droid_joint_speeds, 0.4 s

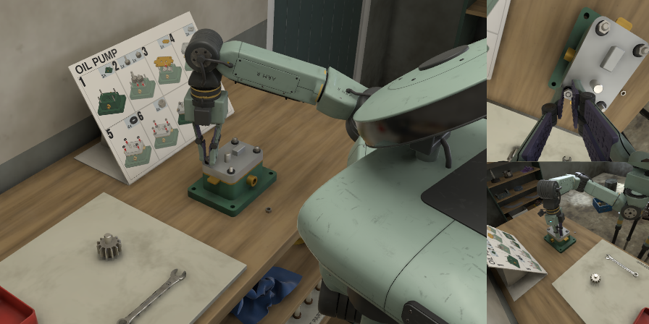R joints 60 109 -72 95 -68 105 92, 704 -73 111, 0 0 -100, -78 -63 0, 11. Torso joints 582. Base. Camera -154 598 848, 61 -55 -57, -67 -75 1

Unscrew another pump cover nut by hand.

[-0.01, -0.03, 0.02, 0.01, -0.03, 0.02, -2.07, 1.00, 0.003, 0.000, 0.000, 0.000]
